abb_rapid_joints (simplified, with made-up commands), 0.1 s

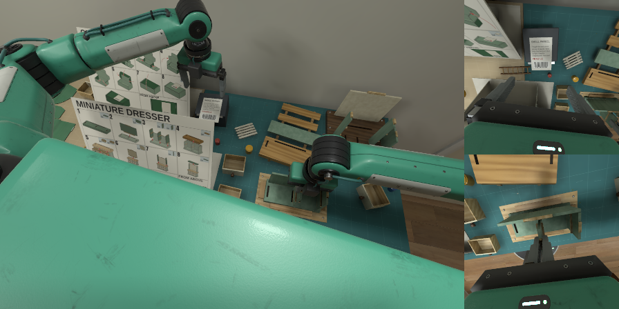R joints 66 37 -98 128 -119 85 -93, 370 -107 124, 0 0 -100, 11 -99 0, 5. L joints 65 50 -68 107 75 -97 54, 557 260 232, 0 0 -100, 0 -100 0, 110. Torso joints 714. Base. Camera 116 21 724, 44 15 -89, 32 -95 0
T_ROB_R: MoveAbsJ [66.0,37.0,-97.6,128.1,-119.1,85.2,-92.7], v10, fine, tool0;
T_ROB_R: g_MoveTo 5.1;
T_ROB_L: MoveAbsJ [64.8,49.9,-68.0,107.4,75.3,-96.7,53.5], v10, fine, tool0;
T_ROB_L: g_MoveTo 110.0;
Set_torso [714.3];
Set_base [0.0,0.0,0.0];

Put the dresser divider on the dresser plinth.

T_ROB_R: MoveAbsJ [65.4,36.7,-98.1,126.2,-120.0,84.0,-93.8], v100, fine, tool0;
T_ROB_R: g_MoveTo 0.1;
T_ROB_L: MoveAbsJ [64.8,50.0,-68.0,107.5,75.3,-96.7,53.6], v10, fine, tool0;
